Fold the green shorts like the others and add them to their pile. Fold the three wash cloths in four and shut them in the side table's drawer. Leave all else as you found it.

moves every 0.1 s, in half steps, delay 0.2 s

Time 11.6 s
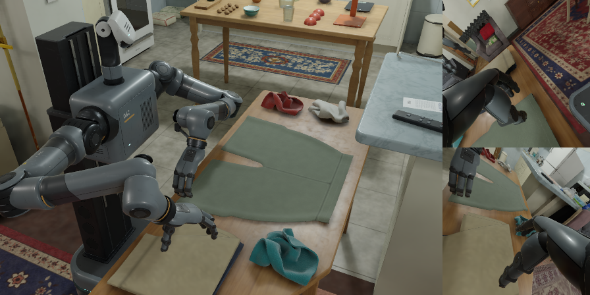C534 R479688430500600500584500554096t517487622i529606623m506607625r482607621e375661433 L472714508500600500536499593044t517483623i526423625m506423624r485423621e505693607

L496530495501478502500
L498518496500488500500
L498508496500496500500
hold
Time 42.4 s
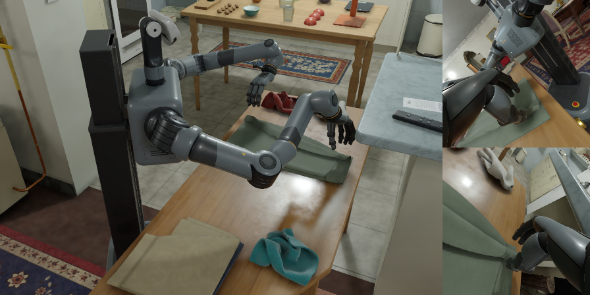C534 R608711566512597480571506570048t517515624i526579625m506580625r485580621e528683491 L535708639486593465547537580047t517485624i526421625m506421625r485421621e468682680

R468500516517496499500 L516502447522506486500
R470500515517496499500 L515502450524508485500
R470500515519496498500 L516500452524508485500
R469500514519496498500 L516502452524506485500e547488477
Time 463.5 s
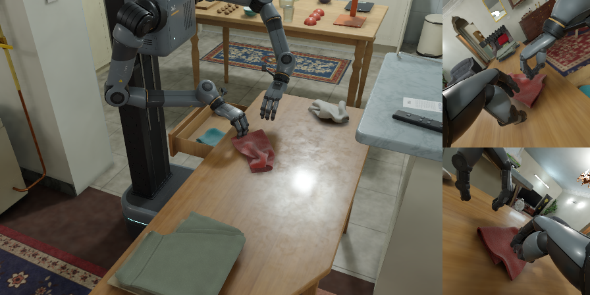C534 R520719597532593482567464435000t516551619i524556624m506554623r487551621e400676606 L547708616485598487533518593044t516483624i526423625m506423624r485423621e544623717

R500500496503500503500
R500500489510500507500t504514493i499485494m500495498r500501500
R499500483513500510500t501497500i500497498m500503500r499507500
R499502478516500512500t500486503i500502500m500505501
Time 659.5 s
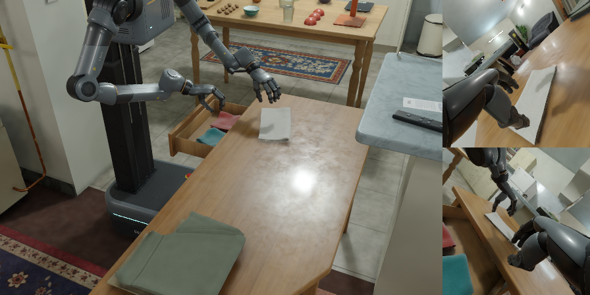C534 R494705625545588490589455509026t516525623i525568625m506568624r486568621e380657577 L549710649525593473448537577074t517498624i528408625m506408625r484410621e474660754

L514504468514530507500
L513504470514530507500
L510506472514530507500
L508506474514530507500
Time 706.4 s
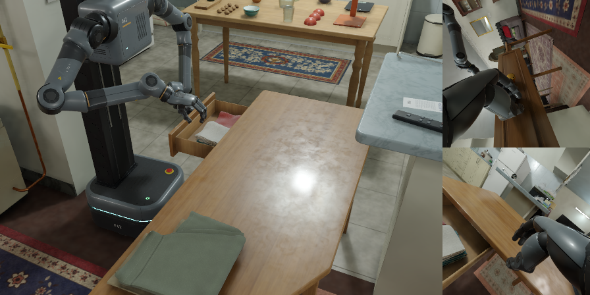C534 R475701597534594496593466489040t516518624i526575625m506575625r485575621e351666573 L468754694586531459537517591012t517468624i525439625m506439624r486439621e449668783

L517502495
L517502495
L519502494
L523502492
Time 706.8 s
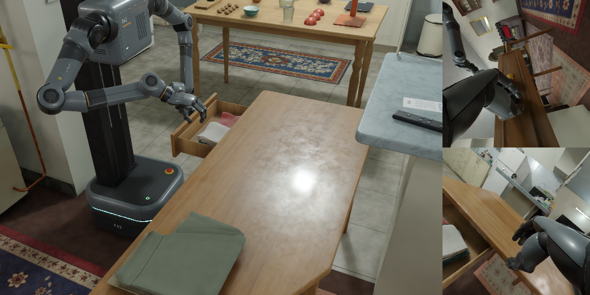C534 R475701597534594496593466489040t516518624i526575625m506575625r485575621e351666573 L471754693586530459537517591012t517468624i525439625m506439624r486439621e450668782

L526502489
L527502488
L532502488r500499501
L534502487
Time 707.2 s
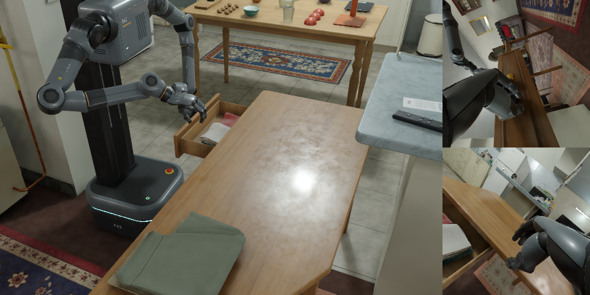C534 R475701597534594496593466489040t516518624i526575625m506575625r485575621e351666573 L475754690586530459537517591012t517468624i525439625m506439624r486439621e452668781

L537502486r500498501
L538502483
L540502482
L540502482
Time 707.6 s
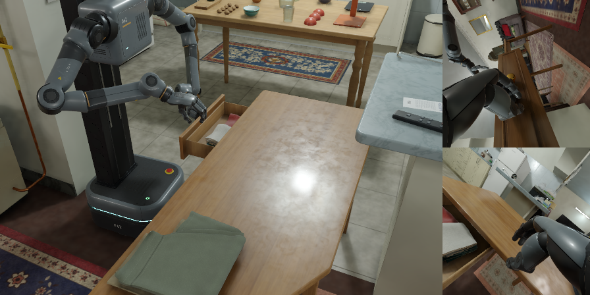C534 R475701597534594496593466489040t516518624i526575625m506575625r485575621e351666573 L481754688586530459537517591012t517468624i525439625m506439624r486439621e454669779

L540502482
L540502482
L541502484
L541502484
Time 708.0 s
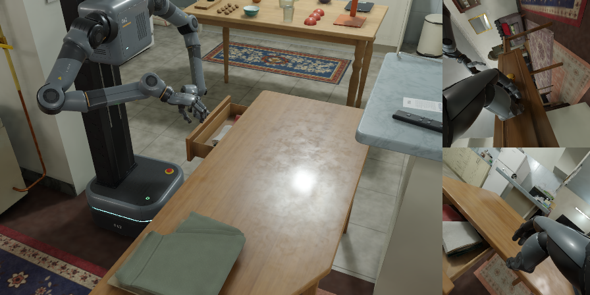C534 R475701597534594496593466489040t516518624i526575625m506575625r485575621e351666573 L489754684586530459537517591012t517468624i525439625m506439624r486439621e457669776

L542502482r500498501
L542502482
L540502482
L540502482
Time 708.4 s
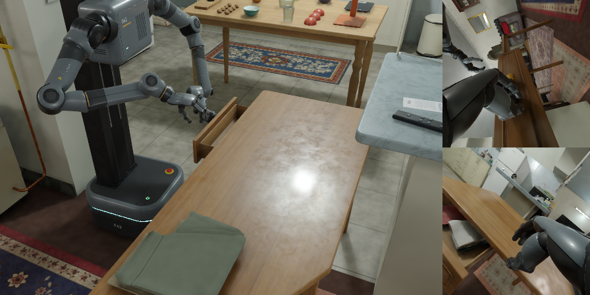C534 R475701597534594496593466489040t516518624i526575625m506575625r485575621e351666573 L496754681586530460537517591012t517468624i525439625m506439624r486439621e460670773

L540502482
L540502482
L541502484
L538502483501500502500
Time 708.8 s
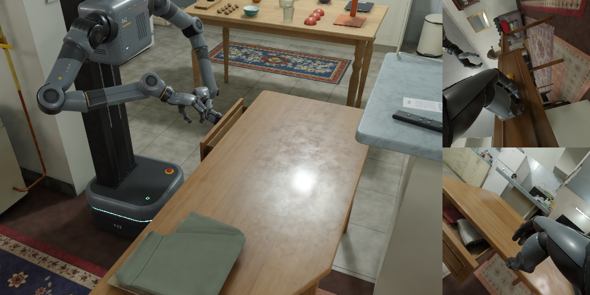C534 R475701597534594496593466489040t516518624i526575625m506575625r485575621e351666573 L504754677586530460537517591012t517468624i525439625m506439624r486439621e463670769

L537502484
L537502484
L535502485r500498501
L533502486
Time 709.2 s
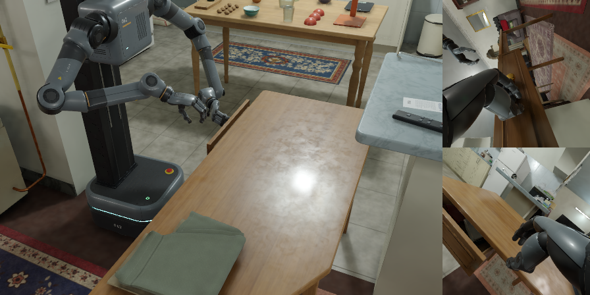C534 R475701597534594496593466489040t516518624i526575625m506575625r485575621e351666573 L511754674586531460537517591012t517468624i525439625m506439624r486439621e466670765

L530502489
L528502490
L526502489
L524502490
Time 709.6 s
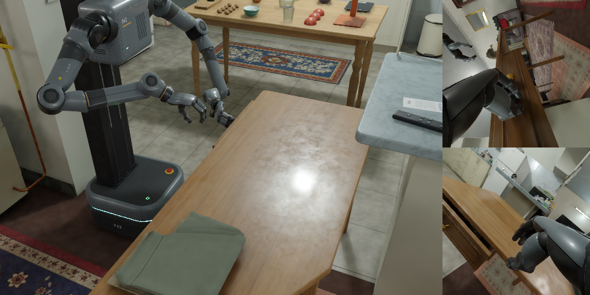C534 R475701597534594496593466489040t516518624i526575625m506575625r485575621e351666573 L517754671586531460537517591012t517468624i525439625m506439624r486438621e469670762

L522502490
L519502494
L514502496
hold
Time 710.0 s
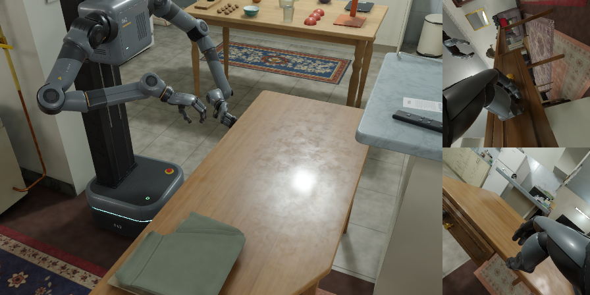C534 R475701597534594496593466489040t516518624i526575625m506575625r485575621e351666573 L521754669586531460537517591012t517468624i525439625m506439624r486439621e470670759

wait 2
L506500499
L510500498
L514500496503498501500
L514500496
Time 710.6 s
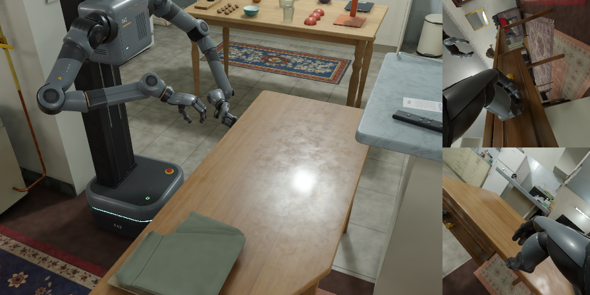C534 R475701597534594496593466489040t516518624i526575625m506575625r485575621e351666573 L522754669586531460537517591012t517468624i525439625m506439624r486439621e471670758

L514500496500500500500
L514500496
L514500496
L514500496
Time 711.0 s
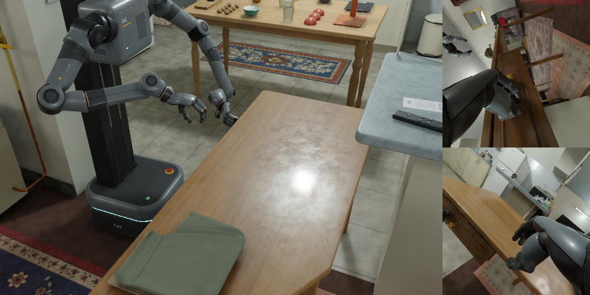C534 R475701597534594496593466489040t516518624i526575625m506575625r485575621e351666573 L524754668586531460536516592012t517468624i525439625m506439624r486438621e472670757

L513500494r500499500
L513500494
L514500496
L514500496
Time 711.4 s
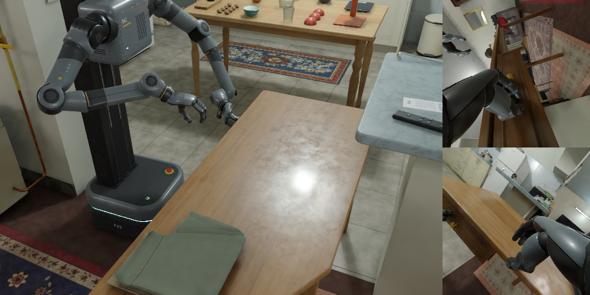C534 R475701597534594496593466489040t516518624i526575625m506575625r485575621e351666573 L526754667586531460537516592012t517468624i525439625m506439624r486438621e472670755

L514500496
L512500497r500499501
L512500497
L515500495
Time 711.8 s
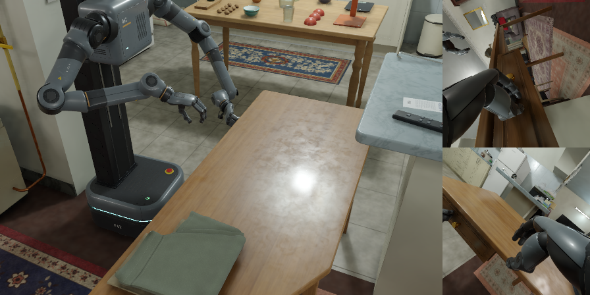C534 R475701597534594496593466489040t516518624i526575625m506575625r485575621e351666573 L528754666586531460537516592012t517468624i525439625m506439624r486438621e473670754

L520500496
L502502504
Lr500497503
L503502501r500497502
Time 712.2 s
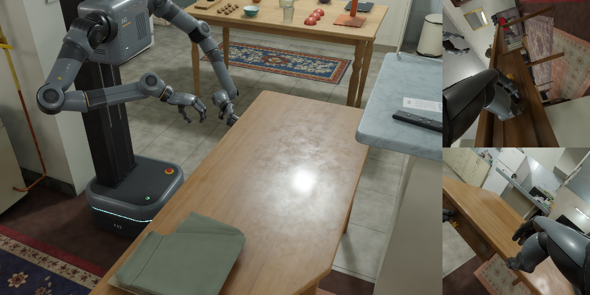C534 R475701597534594496593466489040t516518624i526575625m506575625r485575621e351666573 L528754666586531460537516591012t517468624i525439625m506439624r486440620e473671753

Lr500499501
hold
hold
L498500505r500498500
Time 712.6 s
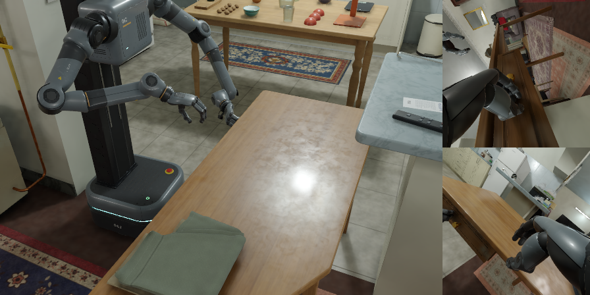C534 R475701597534594496593466489040t516518624i526575625m506575625r485575621e351666573 L528754666586531460537516592012t517468624i525439625m506439624r486439621e473670754

L489500509
L477500512r500499500
L469498518t500502500i500498500m500497500r500498500
L463496520t500504500i500496500m500496500r500497500
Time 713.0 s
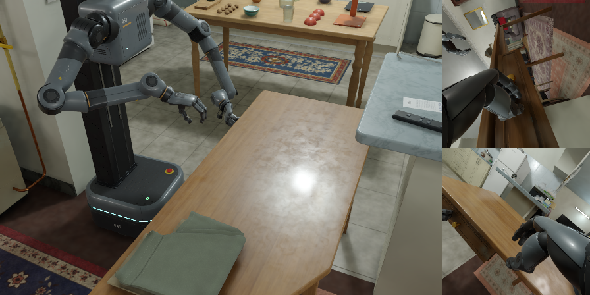C534 R475701597534594497593466489040t516518624i526575625m506575625r485575621e351666573 L525754668586531460536516592012t517468624i525439625m506439624r486437621e472670756

L463492520t500502500i500498500m500498500r500499499
L463492520t500506500i501494500m500494500r500495499
L466490522498500501500t500502500i500498500m500498500r500499500
L466488522497496508500t500507500i501493500m500493500r499493500
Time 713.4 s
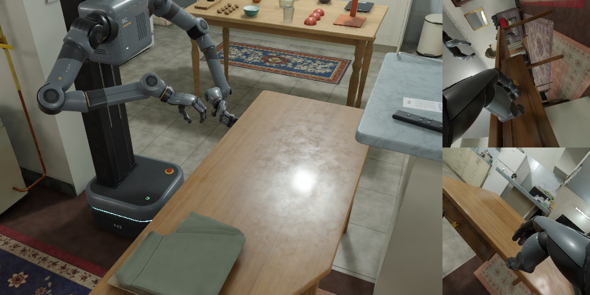C534 R475701597534594497593466489040t516518624i526575625m506575625r485575621e351666573 L518752671586531460536516592018t517470624i525436625m506436624r486435621e470669761

L467482519494494516500t500502500i500499500m500499500r500499500
L468478521491494519500t500507500i501494500m500493500r499494500
L470472522491492519500t500501500i500499500m500499500r500499500
L468466523492492521500t500507500i501493500m500493500r499493500
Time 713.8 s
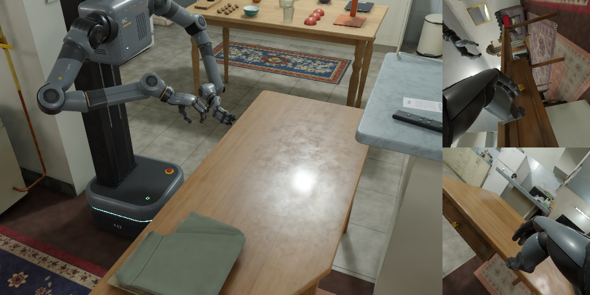C534 R475701597534594497593466489040t516518624i526575625m506575625r485575621e351666573 L511749675585537462532522592028t517476624i526431625m506431624r485431621e467667768

L470460522492492521500t500501500i500499500m500499500r500499500
L472456521491492519500t500507500i501494500m500494500r499494500
L474452520491492519500t500510500i501490500m500490500r499490500
L477454521491492519500t500511500i501489500m500489500r499489500
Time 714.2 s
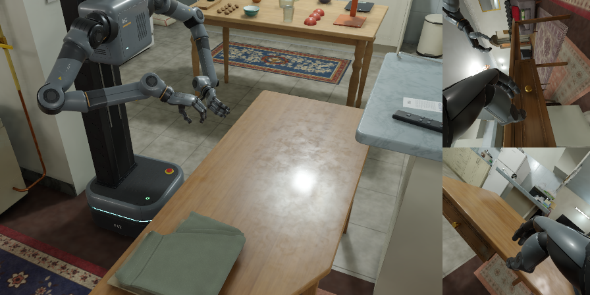C534 R475701597534594497593466489040t516518624i526575625m506575625r485575621e351666573 L504742680581548465522531592037t517480624i526426625m506426624r485426621e464661777

L480456520492494517500
L485464515495496513500
L490472511495496509500
L496486506
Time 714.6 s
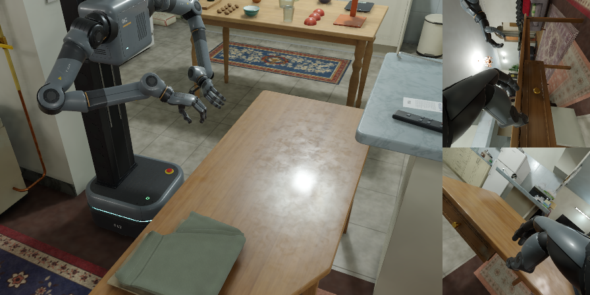C534 R475701597534594497593466489040t516518624i526575625m506575625r485575621e351666573 L498731684575557466512539591059t517491624i527416625m506415624r484415621e461650786

L499496503498500501500
hold
hold
hold
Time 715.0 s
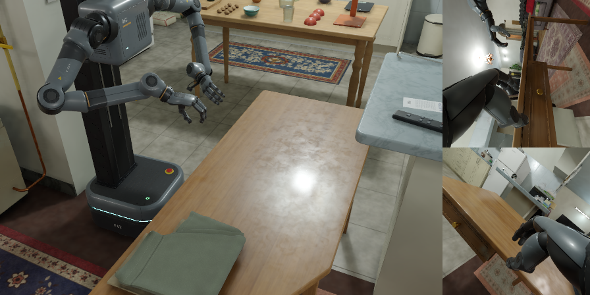C534 R475701597534594496593466489040t516518624i526575625m506575625r485575621e351666573 L497729685574558466510541591059t517491624i527415625m506415624r484415621e461649787

hold
hold
hold
hold
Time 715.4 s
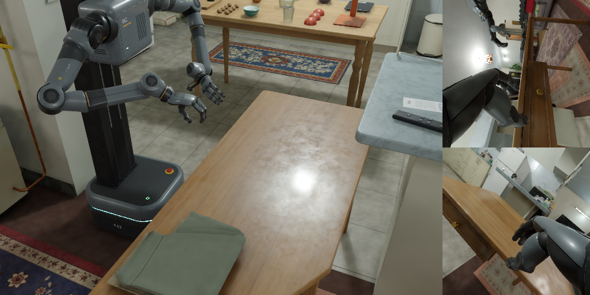C534 R475701597534594496593466489040t516518624i526575625m506575625r485575621e351666573 L497729685574558466510541591059t517491624i527415625m506415624r484415621e461649787

hold
hold
hold
hold
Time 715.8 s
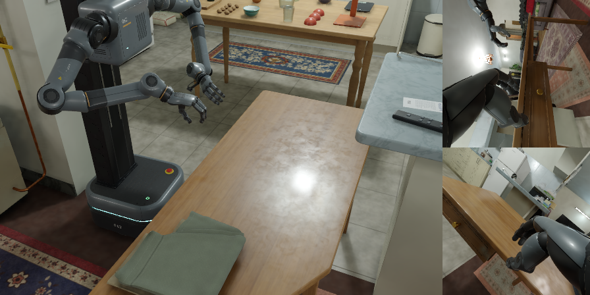C534 R475701597534594496593466489040t516518624i526575625m506575625r485575621e351666573 L497729685574558466510541591059t517491624i527415625m506415624r484415621e461649787

done
